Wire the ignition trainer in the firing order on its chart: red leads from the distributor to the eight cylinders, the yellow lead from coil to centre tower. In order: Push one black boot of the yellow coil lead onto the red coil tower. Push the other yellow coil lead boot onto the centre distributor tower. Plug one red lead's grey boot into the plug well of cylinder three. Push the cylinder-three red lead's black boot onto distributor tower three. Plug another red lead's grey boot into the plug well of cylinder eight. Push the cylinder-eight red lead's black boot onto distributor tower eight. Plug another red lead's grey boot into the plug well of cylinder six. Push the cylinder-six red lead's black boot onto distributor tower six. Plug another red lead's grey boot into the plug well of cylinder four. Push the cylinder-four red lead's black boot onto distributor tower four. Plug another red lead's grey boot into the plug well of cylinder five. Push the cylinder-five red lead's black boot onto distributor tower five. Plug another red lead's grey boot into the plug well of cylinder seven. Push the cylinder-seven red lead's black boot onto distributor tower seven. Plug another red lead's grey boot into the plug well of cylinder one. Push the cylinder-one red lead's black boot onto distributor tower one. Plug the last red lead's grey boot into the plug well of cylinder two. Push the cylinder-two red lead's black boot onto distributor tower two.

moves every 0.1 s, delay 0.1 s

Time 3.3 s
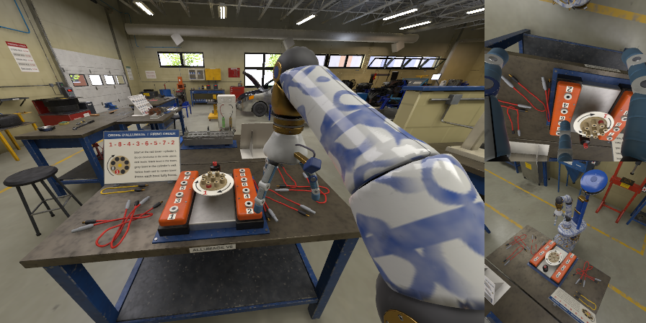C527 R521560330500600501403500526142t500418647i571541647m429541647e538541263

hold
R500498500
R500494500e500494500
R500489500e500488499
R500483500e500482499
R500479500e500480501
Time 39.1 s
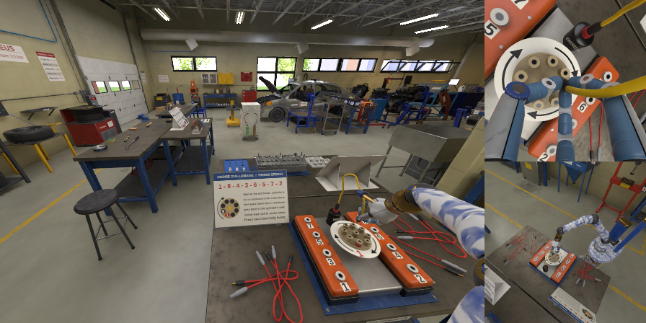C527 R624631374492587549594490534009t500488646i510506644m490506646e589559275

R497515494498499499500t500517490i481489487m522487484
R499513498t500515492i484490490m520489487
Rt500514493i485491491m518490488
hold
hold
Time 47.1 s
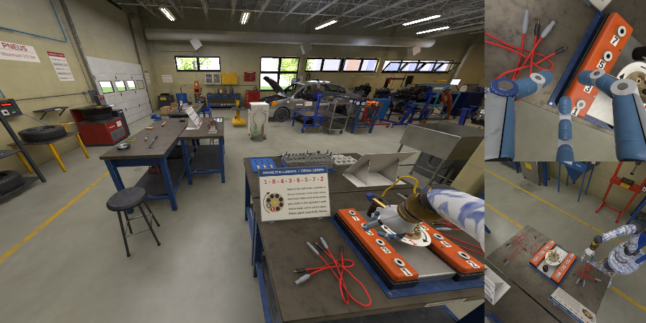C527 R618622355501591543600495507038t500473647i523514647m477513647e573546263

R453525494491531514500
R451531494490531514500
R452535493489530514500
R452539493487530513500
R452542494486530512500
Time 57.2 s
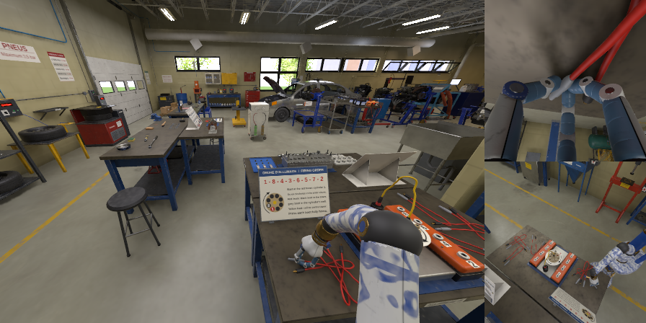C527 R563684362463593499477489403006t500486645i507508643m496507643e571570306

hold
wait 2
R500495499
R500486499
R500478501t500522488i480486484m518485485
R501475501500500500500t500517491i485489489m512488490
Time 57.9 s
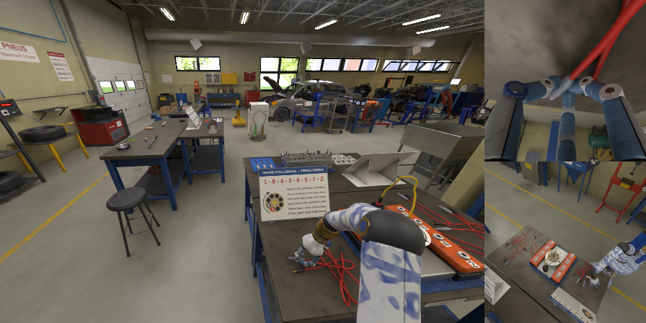C527 R563679362463593498476488404006t500486646i507508644m496508643e570568304

R503470503503500499500
R505464504506500498500
R507458506508500498500
R508454507510500498500t500519490i484488487m514487488
R509453508511500498500t500521488i481486485m517486486
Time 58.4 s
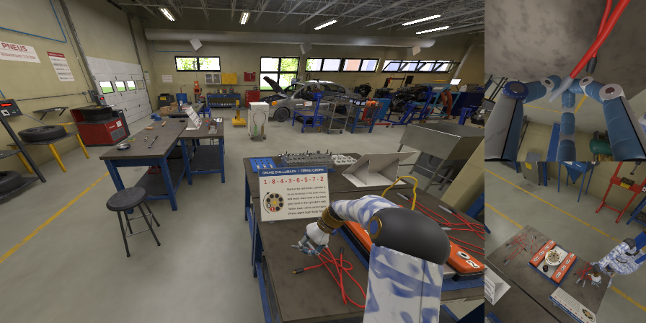C527 R566660365466594509476501403007t500486646i507508644m496508643e566558294

R509453507511500497500t500523486i478485482m519484483
R509452508511500497500t500524486i477484481m520483482
R509452507511499497500
R509453507511499498500
R509453508511500497500
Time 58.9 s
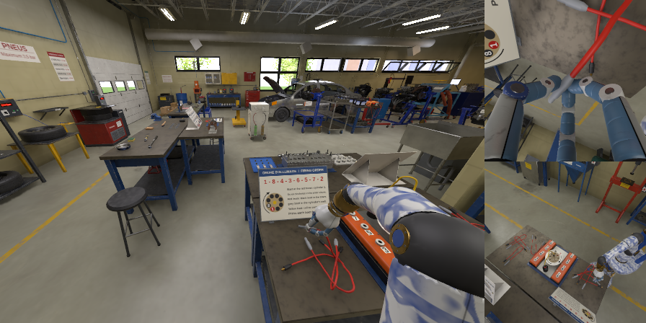C527 R571634369470591528477521405006t500486646i507508644m496508643e562549281

R509453508511500497500
R509454508511500497500
R509454508511500498500t500518490i484488487m514487488
R509453508511500498500i485488488m513487489
R509453507511500497500t500517491i486489489m512488490
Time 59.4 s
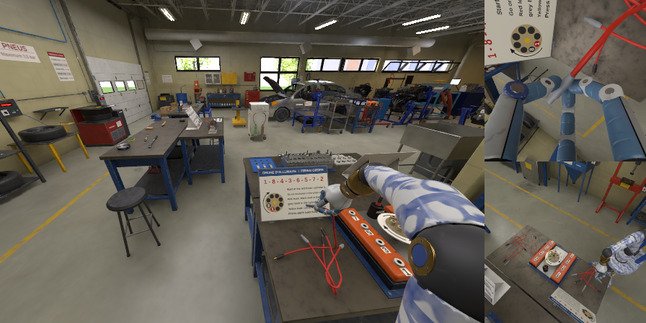C527 R576610374474585545479541411006t500486646i507508644m496508643e558545273

R509453507512500497500
R510454508512500497500
R510453508512500497500
R510453508511500497500
R509453507511500497500t500520489i483487486m515486487
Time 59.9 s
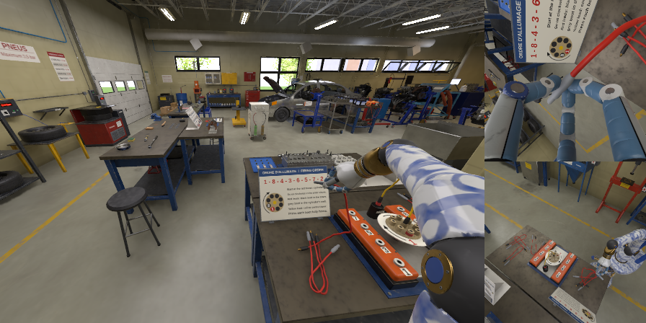C527 R581585378479576562481559422007t500486646i507508644m496508643e556543268

R509453508512500497500t500522487i481486484m517485485
R508456507511500498500t500524486i478484482m520484483
R506473504507500498500i479484482m520484482
R502490502
Rt500523486m519484483
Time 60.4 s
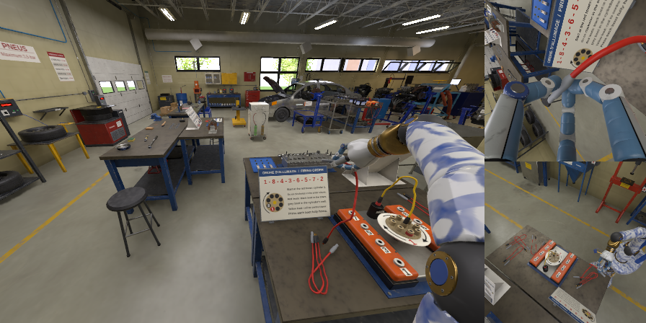C527 R584568381481567572484570431006t500486646i507508643m496508643e556543268

hold
Ri480484483
hold
hold
hold
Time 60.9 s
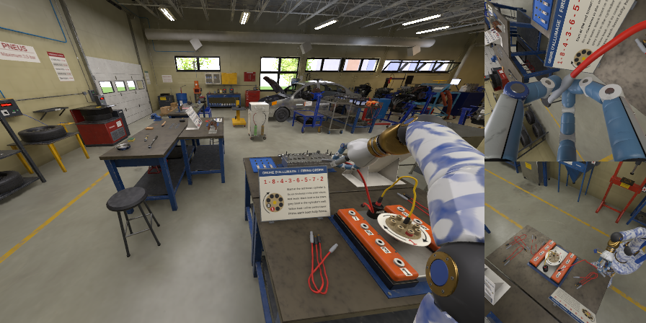C527 R584568382481567572484570431006t500486646i507508643m496508643e556543268

Rt500522487
hold
hold
hold
hold
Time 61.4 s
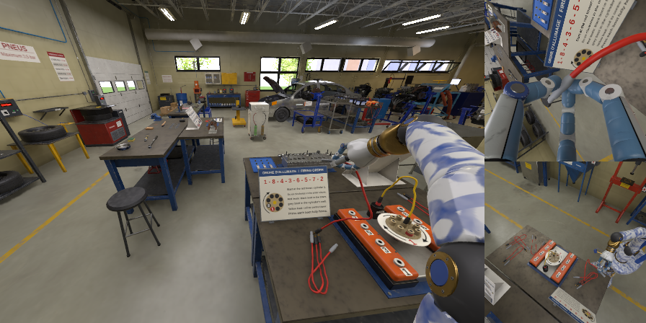C527 R584568382481567572484570431006t500486646i507508643m496508643e556543268

hold
hold
hold
hold
hold
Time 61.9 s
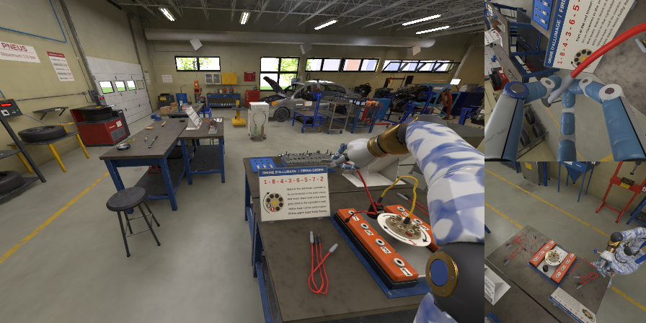C527 R584568382481567572484570431006t500486646i507508643m496508643e556543268

hold
hold
hold
R502502501500500498500
R511517508500500487500
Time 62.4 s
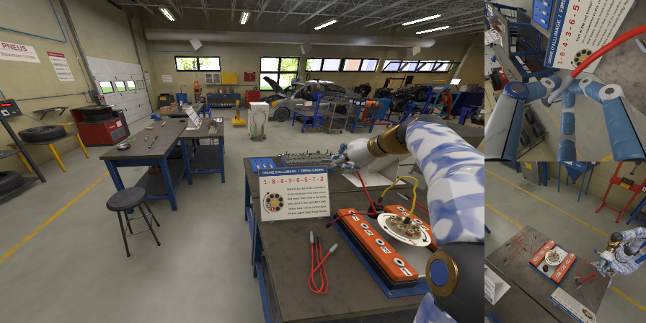C527 R584568382481567572484570431006t500486646i507508643m496508643e556543268

R520534516500500474500
R523542520500498466500e499501504
R523542519500496465500
R525541513500494464500
R524541507499492464500
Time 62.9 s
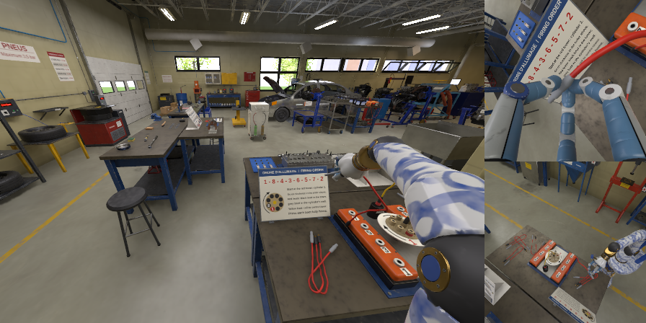C527 R597588390515568572527567431006t500486646i507508643m496508643e556544270

R525541500498490465500
R527541493497488466500
R528542485496486467500
R529542477496486469500
R529541470496486472500
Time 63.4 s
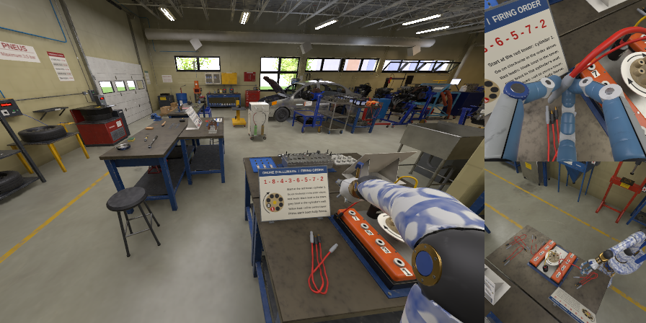C527 R611609386536556575573533440006t500486646i507508643m496508643e557544271

R529539465495486476500
R529537462495488481500
R527537463496490486500e522504492
R522539471497493491500m518484484e522507501
R520541481497496496500e525511509
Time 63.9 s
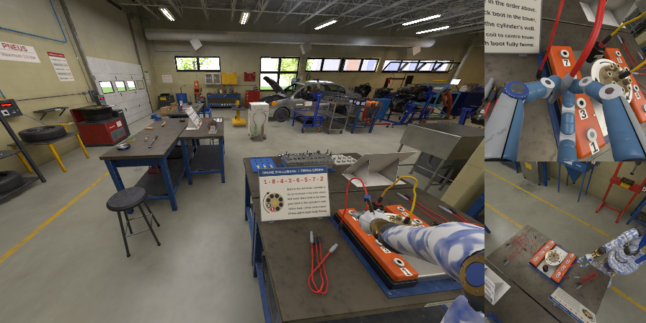C527 R625629368537550578590503456006t500486646i507508644m496508643e568546268

R523537493e528515514
R529530501
R536520506500500500500
R542512508
R541507507
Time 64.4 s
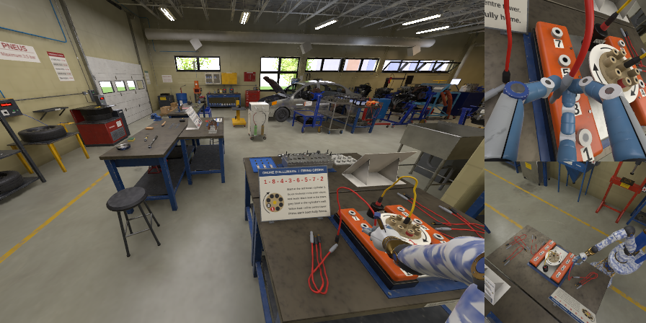C527 R639643368536551578590501457006t500486646i507507644m497508643e581553272

R535506506
R526507505
R517509504
R509506502t500520489i483486486m515486487
R503502500t500516491i488489490m510488491
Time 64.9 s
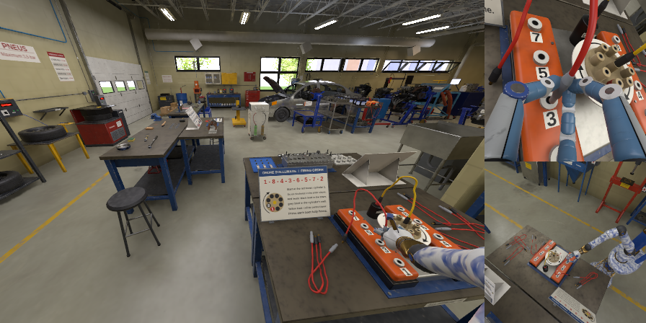C527 R654648371536551578590501457007t500485647i507508644m497508643e595563273

Ri488489491m510488492
hold
Rt500519490
R500500500501500500500t500521489i486488490m511488491
R500501499504500500500
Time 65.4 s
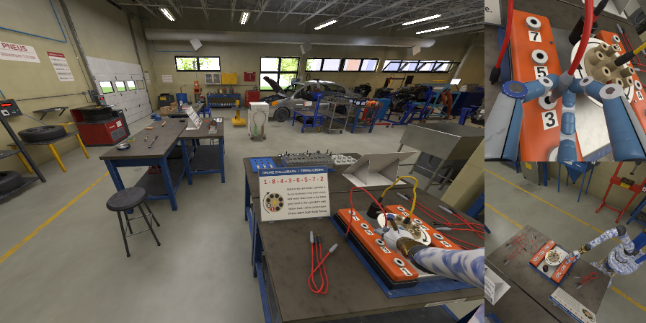C527 R654648371536550578590501457009t500483647i508508644m497508643e595563273

R499504498508500500500
R499505497511500501500
R499506497511501501500
R500504498508501500500i487486489m510486491
R500502499
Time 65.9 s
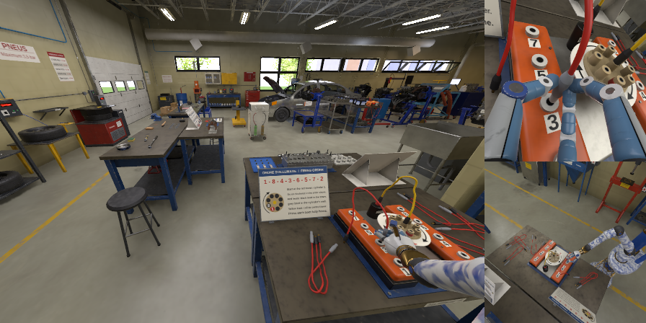C527 R654650370537538585590509457009t500483647i508509644m497508643e598566273

hold
hold
hold
Rm509486491
R499501500500500501500
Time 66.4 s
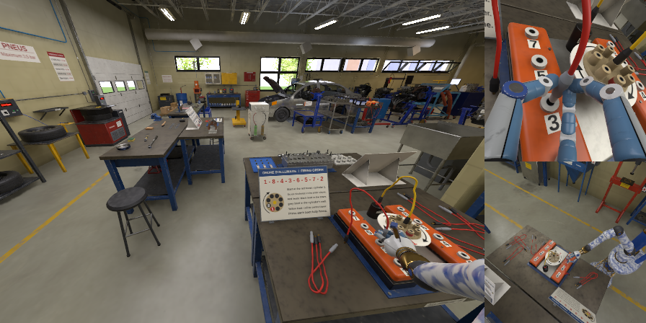C527 R654650370537537585590509457009t500483647i508509644m497508643e599566273

R499504500e500501503
R500505500i488485490m508485492e501502503
R500505500e502503502
R500505499e502503501
R500505500e502503502
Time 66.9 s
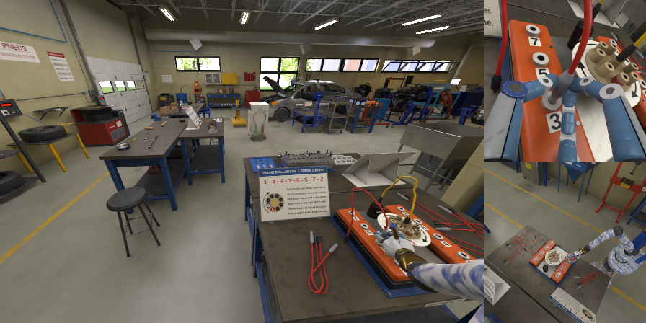C527 R654652370536538585590510457010t500482648i508508644m497508643e599567274

Re501502501
R500501500i488485490m507485492
hold
Rt500523487i487484488m508484491
Rt500525486i485483486m510482489
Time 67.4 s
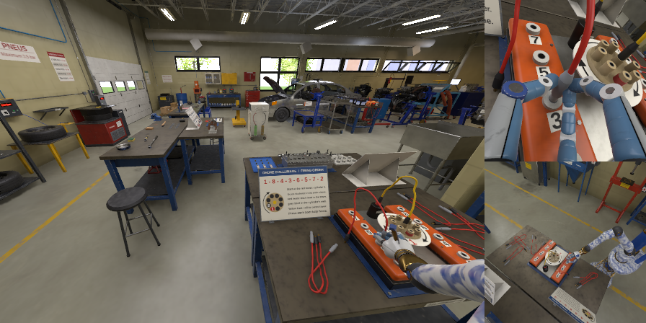C527 R654652370536538585590510457010t500482648i508508644m497508643e599567274

Rt500528483i481481483m514481486
R500504500i481481482m514480485
R500509500
R500513500
R500516500
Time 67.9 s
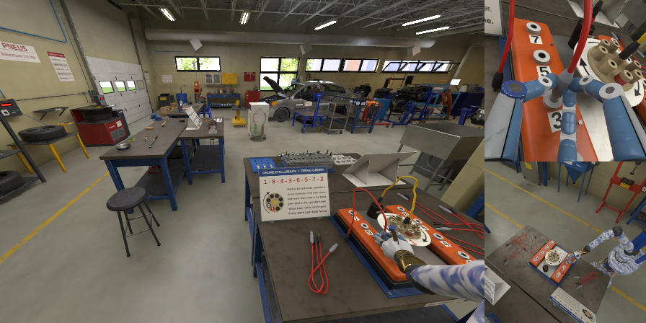C527 R654654370537536586590510457009t500482648i509507644m499508642e601569275

R500519500i476485481m517483483
R501523500
R502523501
R502517501m512484486
R502515501497500501500
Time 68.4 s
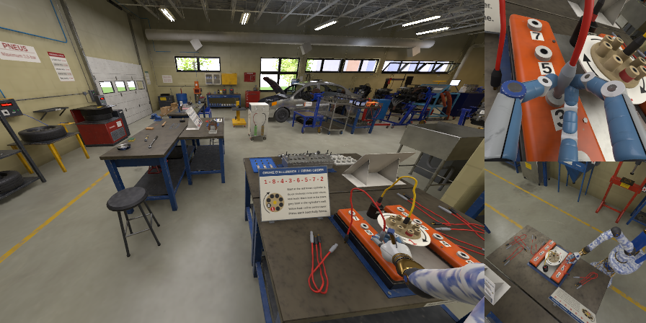C527 R654656371536535586590511458011t500482647i513506645m504507639e603571277

hold
hold
hold
R503512500
R503509500
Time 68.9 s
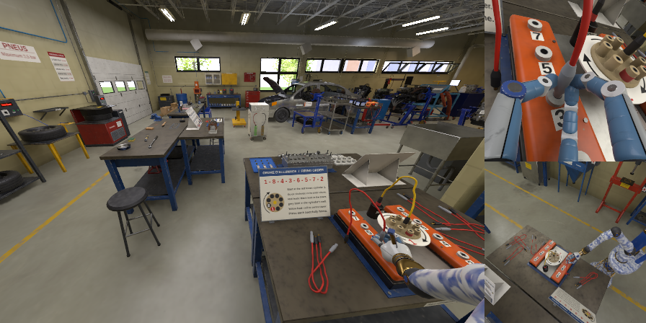C527 R654656371536535586590511458011t500482647i513506645m504507639e603571276

R504507499
R505504499
R506502498
R506500498
R505500498
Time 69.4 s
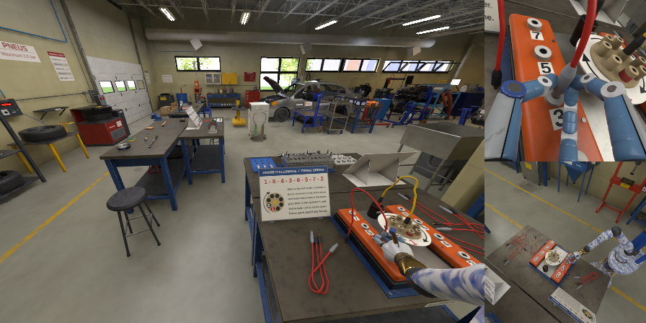C527 R654655369536537586590511458010t500482647i511507645m501508640e602570274

hold
R503501499
Ri475483480
hold
hold
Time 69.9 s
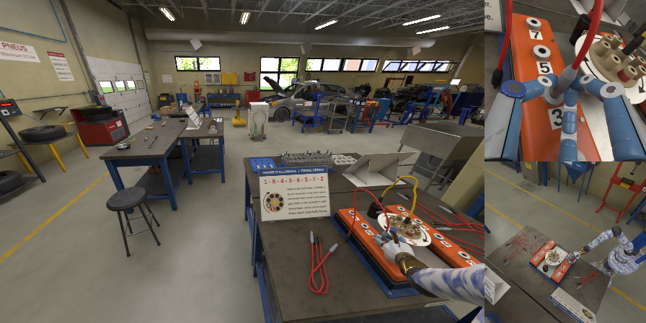C527 R654655369536538586590511458010t500482647i511507645m501508641e602570274

hold
R503502499
R504504499
R504507498
R504510498i476482480
R504512498
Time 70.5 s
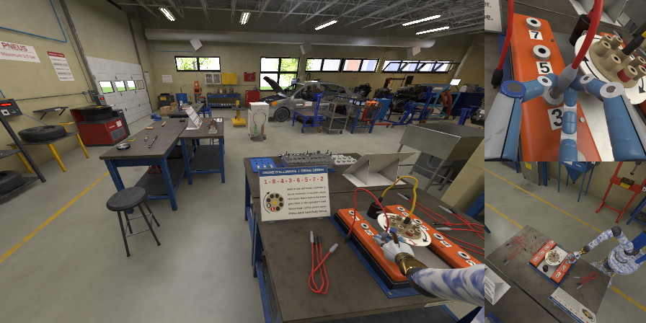C527 R655656370536537586590511458010t500481647i511507645m501507640e602570274

hold
hold
R505507499
Rt500529484i477484481m514486486
R504506499t500515494i488492493m507493495
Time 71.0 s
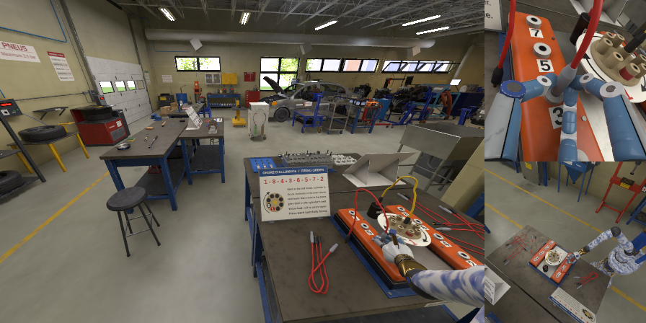C527 R655657370536537586590511458010t500481647i511506644m502507640e603571275

R502504500t500501500i500500501m500501500
R501501500t500499500i501501500m499501500
R500499501t500499499i501501500m498501500
R500493501t500499499i501501499m498501500
R500488501t500498499i502501499m497502500
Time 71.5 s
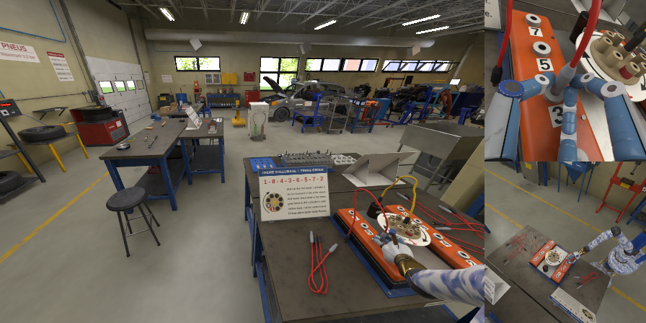C527 R654657369536538585590511458014t500477648i513507645m500508640e601570274

R500489500t500496499i505503500m488504503
Ri506504501m485504505
Rt500500499m485503505
Rt500502500m490502504
R500499500i502501501m494501502
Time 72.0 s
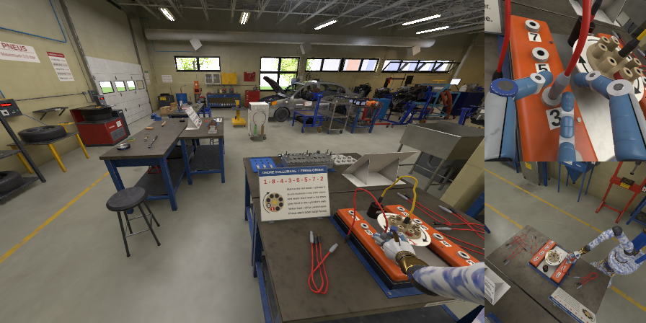C527 R654654369536538585590510457028t500474647i519511645m486511645e600568273

Rt500502500i500500501m499498501
Rt500507500i495497501m506495500
Rt500512500i490495500m509494500
Rt500504498i495497497m505497497
Rt500509494i489494492m511493492
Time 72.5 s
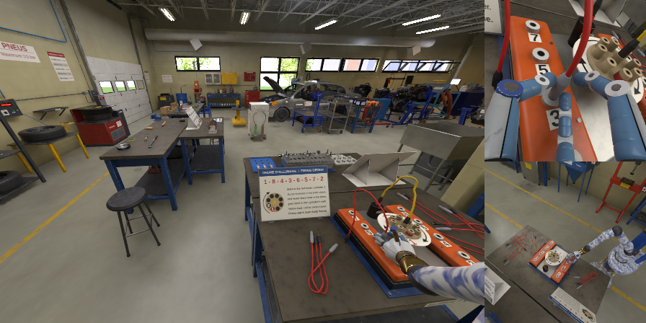C527 R654653369536538585590510457020t500481648i515509647m485509648e600568273

Rt500516489i482489486m520487484
Rt500519489i482489487m519487485
Rt500515493i489492494m510489493
Rt500516493i490490494m504488496
R500502500t500514494i493491496m500489499
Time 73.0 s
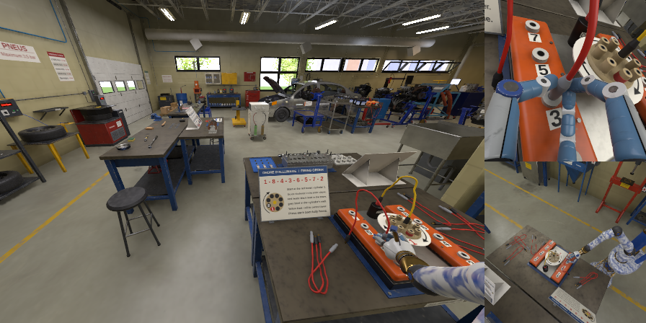C527 R654653369536538585590510457012t500481645i510508643m495509641e600568273

R499506500
R499510500t500517491i490489492m501487496
R500514500t500520490i486488490m502486495
R500516500t500522488i484487488m503484493
R500517500m502484494
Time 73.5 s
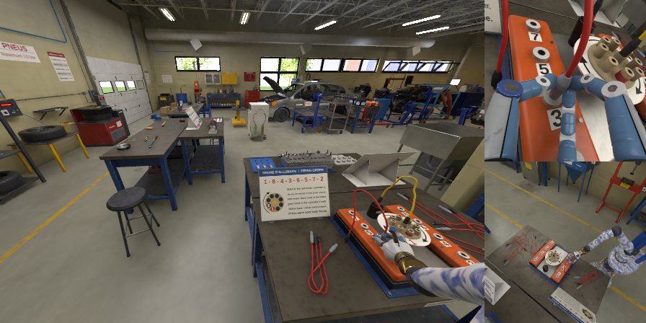C527 R654655370536537586590510458011t500480646i511506643m497507641e602569275

R500512499t501521489i485488489m501484495
Rt500520490i482490488m510488491
hold
R501511500
hold
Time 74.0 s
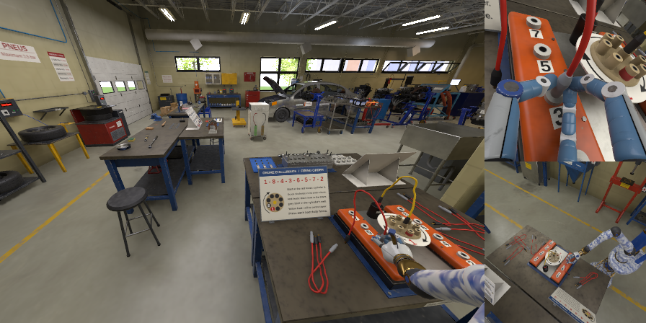C527 R654657370536536586590511458010t500481646i511507643m499508640e603571275

hold
R501508500t500511495i490494494m505494496
R501506500t500501500i499499500m500499500
R501505500t500499500i501500500m499500500
R500503500t500499500i501501500m498501500
R500500500t500498499i501501499m497502500
R500498500t500498500i501501500m496502501
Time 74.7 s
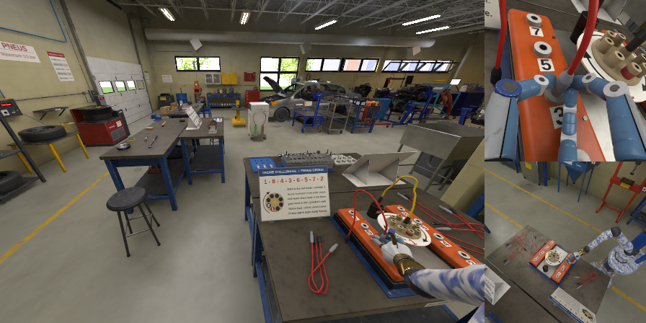C527 R654657369536538585590510457015t500478646i513509644m500508639e602570275

R500496499t500495500i505502501m485505504
R499495496i508504502m480507506
R497493492501500500500t500498500m477508506e495493497
R495491486502500500500t500500501i505503502m478506505
R494486479m480506504
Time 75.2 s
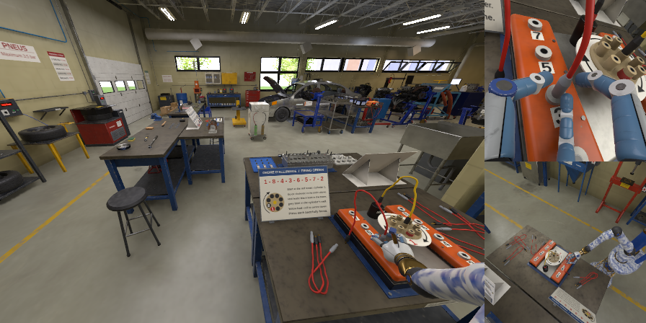C527 R652654367536536586590511458033t500474646i521512646m480512646e600567273

R493481475m484506503
R491478476m495502501
R490478478i501500500m507498499
R490477478m511497498
R491478479m509497499
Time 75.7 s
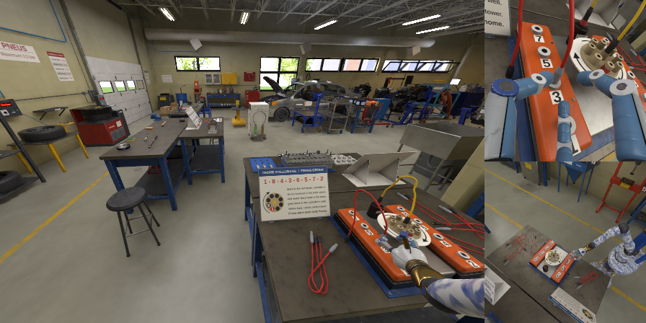C527 R648644356536536586590511457041t500474647i522513646m470516648e593559266

R494487486
R498496495
hold
Rm501500500
R498499502500499499500t500497500i502501500m499501500
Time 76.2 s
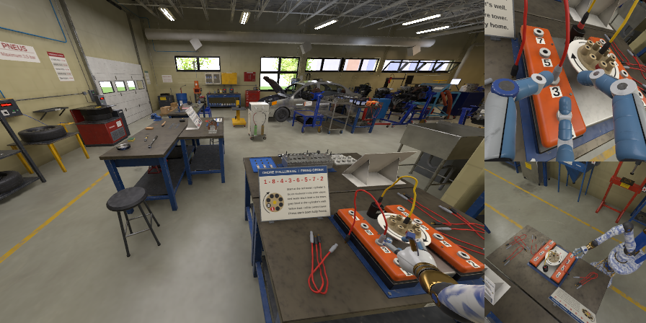C527 R646640351536536586590511458036t500474647i523513646m477513647e588554261

R487496514498497495500t500494500i505503500m495503500
R475495529496496493500
R466505538497502496500
R464519540500510500500
R466530537501519502500
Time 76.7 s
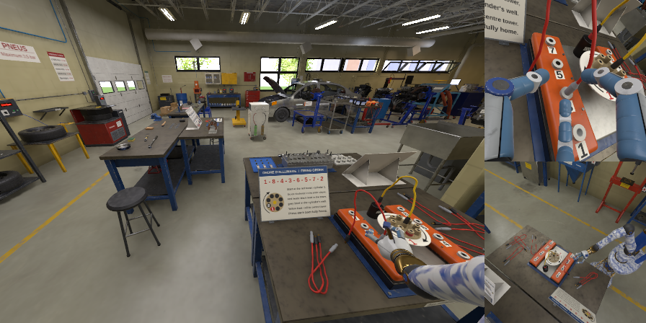C527 R634642366540536584589504455048t500469647i527516646m472516647e583554272

R469535533499526501500
R472539528496530500500
R475542524493531499500
R480547519491529498500
R484549514490525497500
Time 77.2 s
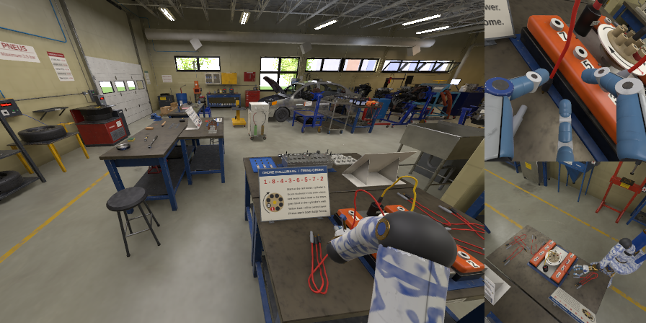C527 R622662379574541553558500419048t500468647i528516646m472516647e570568304

R490534507492516498500
R496515502
hold
R500500499500501500500
hold
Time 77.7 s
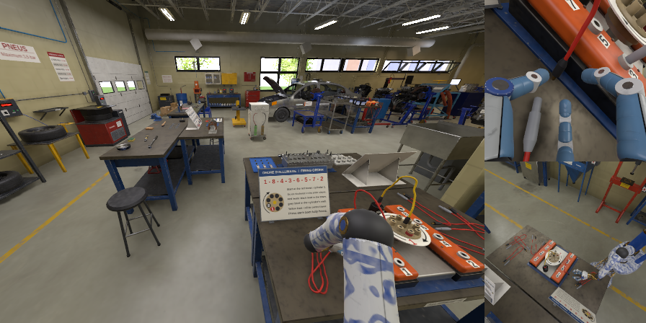C527 R619671381581543539546493412048t500468647i528516646m472516647e566576313

hold
R512504506499500500500
R523508512
R525509513499500500500
R521508510
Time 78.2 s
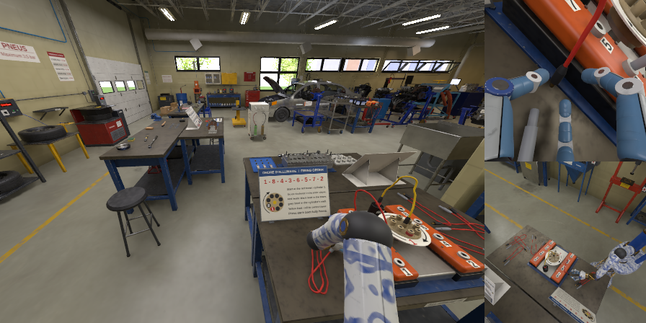C527 R626674385582544538546492411048t500468647i528516646m472516647e569580314

R515509507
R509511504500499500500
R504508502
hold
hold
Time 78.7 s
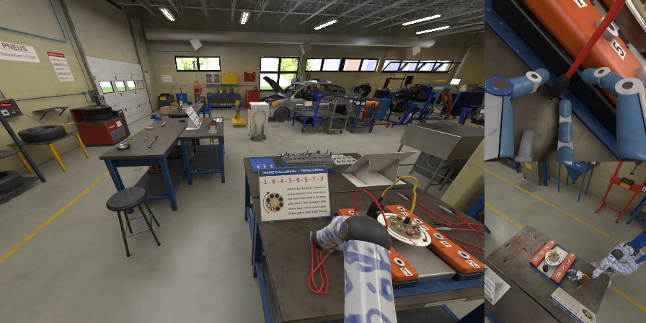C527 R631678387581544539546492412047t500468647i528516646m473516647e571585316

Rt500504500i498499500m502499500
Rt500509500i493496500m507496500
Rt500513500i490494500m510494500
Rt500513500i490494500m510494500
Rt500511500i490494500m511494500
Rt500504500i491495500m504498500
